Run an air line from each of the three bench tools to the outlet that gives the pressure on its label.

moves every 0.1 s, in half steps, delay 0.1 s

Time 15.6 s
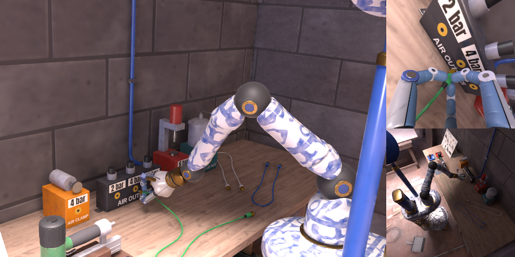C516 R467657595436559550531460586011t500485632i509505632m487508633e543555532

R502500501500500500500
Rm511489489
hold
R498498503498500499500
R495496509496500495500
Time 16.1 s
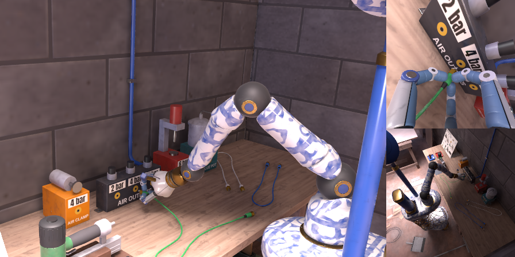C516 R468657595436559550531460586012t500485632i510505632m487509633e543555532

R490496513
R489498512
R489500507
R492500507
R492500507
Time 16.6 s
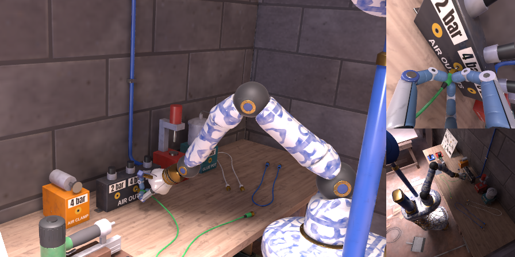C516 R465657597437561549530461587012t500485632i510505632m487509633e543555534

R491500508
R491498508
R490498510t499509494i499499500m511488488
R488500509t499510493i497498499m512488488
R489500507t499511492i496497497m513487487
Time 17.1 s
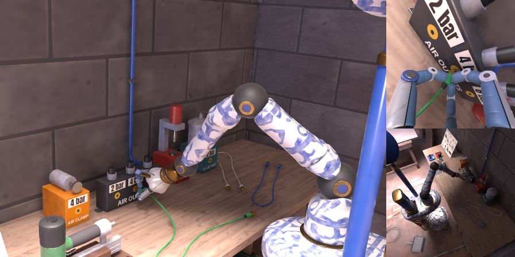C516 R463657599438561549530461587012t500485632i510506632m487508632e542557535

R492498507i495497497
hold
Ri496497498
hold
R495500504t500509495i497498499m511491491
R499500502t500503498i499499499m504497497
R501500498501502503500t500499500i501500500m499500500
R504504498507502511500t500498500i501501500m499501500e489512480
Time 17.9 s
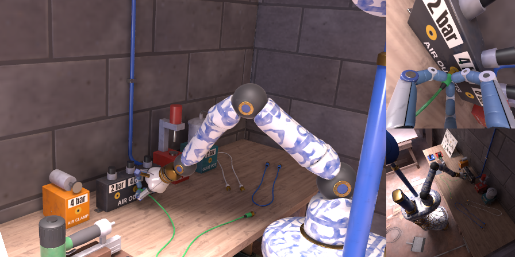C516 R462657600438561549530461587012t500484632i509505632m486507632e542557536

R504506498515502518500t500498500i502502500m498501500
R503506499519502523500t500497500i503502500m498501500
R502506501521502524500m497501500
R503506499521500524500m498500500
R503506499521502524500t500501500i504502501m499500500
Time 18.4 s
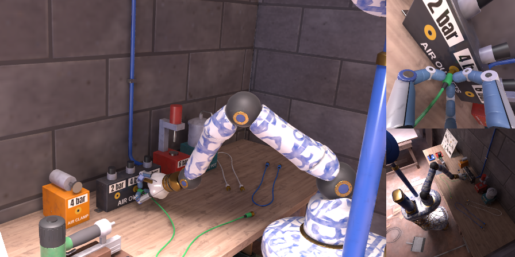C516 R463657600430544557538456581018t500481632i512507631m484509632e537563530

R503504499519502523500i504502501
R500502500519502523500
R502500501513500514500
hold
hold
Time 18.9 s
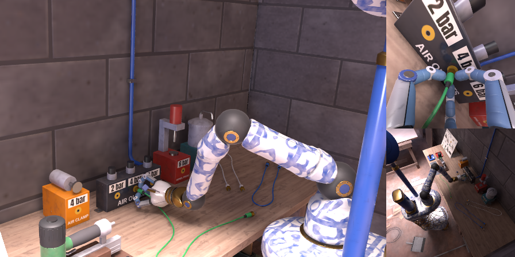C516 R463658600425522562547451573021t500481632i516509632m483509632e532574527

Rt500503500i498499500m502499500
Rt500505500i496498500m504498500
Rt500502500m504498500
Rt500498500i496498500m504498500
Rt500498500i496498500m504498500
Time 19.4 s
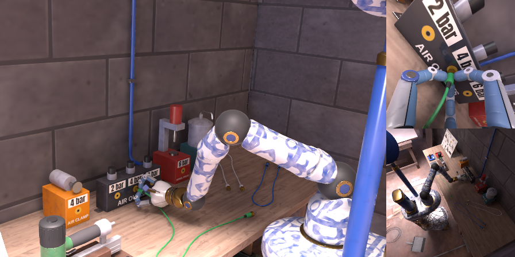C516 R463657600425521562547451573015t500484633i513508632m486508632e532574527

Ri496497500m500501500
Rt500505498i495497496m506497496
Rt500514491i484491485m517491485
Rt500518487i478488478m522487479
R496500502m521488481
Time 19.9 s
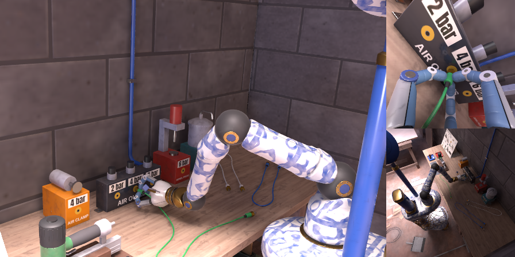C516 R463657600425521562547451573011t500484632i510506632m489507631e532574527

R492500507t500518487i476486475m523486478
R487502511t500520485i474485471m525485474
R483502513t500522483i472484468m527484470
R479502516
R477502519t500522482i473483469
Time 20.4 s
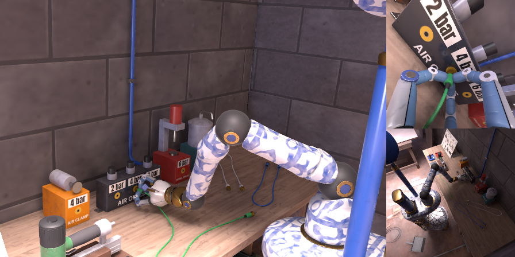C516 R462657600425521562547451573011t500485631i510507631m489507631e531574527

R479500520
R475500523
hold
Rt500522483i474484473
hold
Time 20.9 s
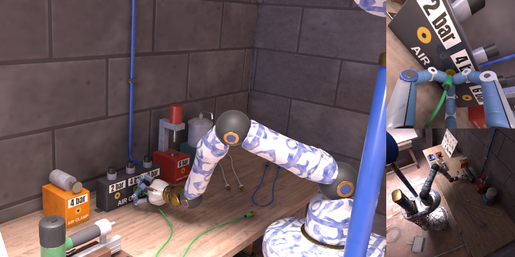C516 R461657601425521562547451573011t500485630i509506628m488507631e531575528

hold
R486502513e497510498
R494502506i475484475
R499500502
R502500501t500517487i480487482m523487478
R502500501t500506496i492495495m509495494
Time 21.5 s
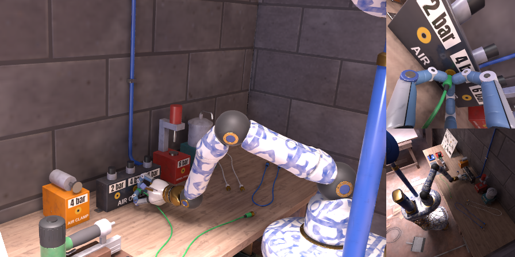C516 R461657601425521562547451573010t500485631i509506629m488506632e531574527

Rt500499500i499500500m500500499
Rt500499500i501501500m499500500
Rt500498499i502501499m498501499
Rt500498499i502501499
R500500500t500495500i506503501m494503500
Rt500494501i507503503
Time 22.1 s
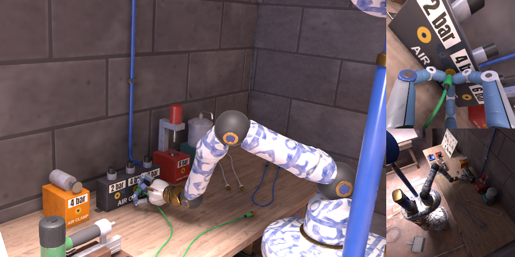C516 R461657601425521562547451573015t500482631i510507629m486508632e531574527

Rt500497501i507503503
Rt500500501
R504498498t500502501m500500501
R519490488500502500500i501500501
R537480475500504500500m501500500
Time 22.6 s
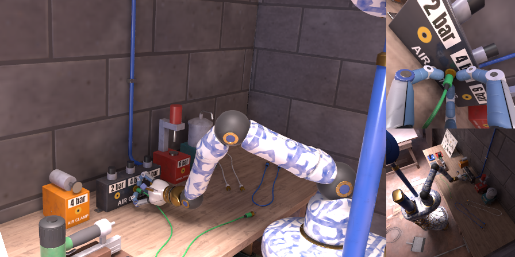C516 R461657601425521562547451573027t500478632i517510632m481510632e531574527

R560468468498508499500
R577460466496512495500
R588456468494518494500e550430462
R593458471492524493500e555432458
R591470479492530491500
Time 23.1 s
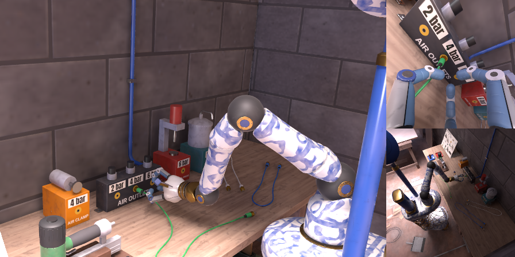C516 R478649593431525568552452571026t500479633i518510632m482510633e540561520

R584484486488534489500
R576494493487536490500
R572496495486538492500
R570498494484538491500
R570498494484536491500
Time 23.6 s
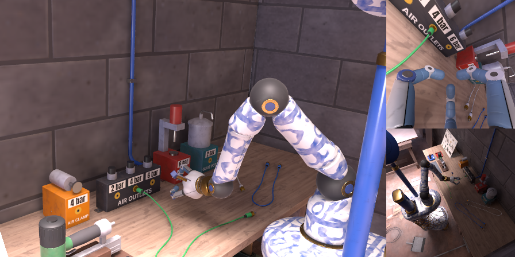C516 R500645590455537581567454559026t500479633i518510632m482510633e552548513

R570498494483536493500
R571500497482538494500
R569500496484538495500
R569500496484536495500
R572498495483536497500
